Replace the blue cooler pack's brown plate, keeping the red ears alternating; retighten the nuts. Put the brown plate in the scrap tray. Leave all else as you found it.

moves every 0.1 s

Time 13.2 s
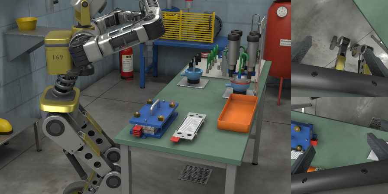C522 R504621704500600500495500600110e506582636 L503649754500600500520500402110e457604813

B515499422
B515499420
B516499420
B516499421
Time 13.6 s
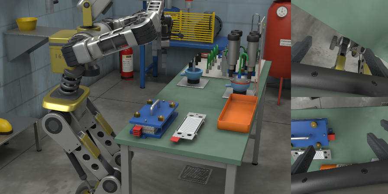C522 R512621682500600500519500598110e498583616 L524649731500600500495500400110e493604800

B515499423
B514499426
B513499430
B512499435
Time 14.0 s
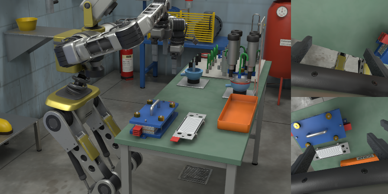C522 R515621661500600500541500591110e486583600 L537649706500600500473500404110e523604779

B511499440
B511499446
B509500453
B507500461
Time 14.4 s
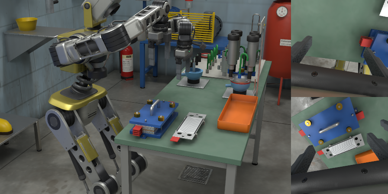C522 R514621646500600500555500584110e474583590 L543649687500600500458500409110e542604760

B506500469
R500500501 L500500501 B505500477
B503500486
L500500501500499500500
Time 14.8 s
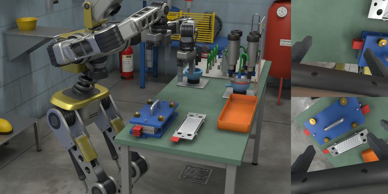C522 R513621641500600500560500580110e469583586 L544649680500600500452500412110e549604751

L499500501
hold
hold
hold
R500502498500510500460e495490500
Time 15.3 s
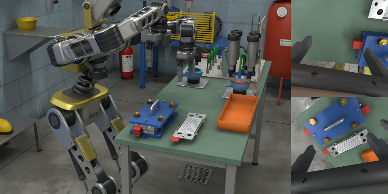C522 R513621641500600500560500580110e469582586 L544649680500600500453500412110e549604751

R500505495500521501460e491486498
R499509492500535501460
R499512489500548500460
R499513488500553500468
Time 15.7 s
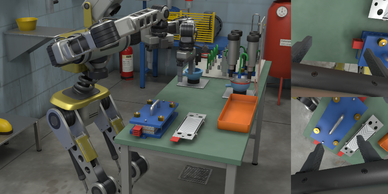C522 R513625638500600500592500540070e465578584 L544649680500600500453500412110e549604751

R500513488500554500500
R500513488499555500500e490492495
R499513488499555500500e491495495
R499512488500555500500e493500494
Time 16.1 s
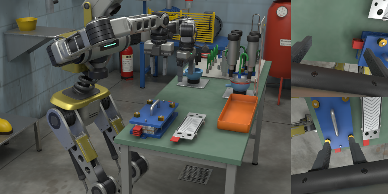C522 R512630632500600500591500459038e461576582 L544650680500600500453500412110e549604751

R500513487500555500500e493499495 L499500499500501500460
R500513487500555500500e492495496 L493500496500507500460
R499513488500555500500 L484501492500515500460
R499513488499555500500 L471501485500527500468
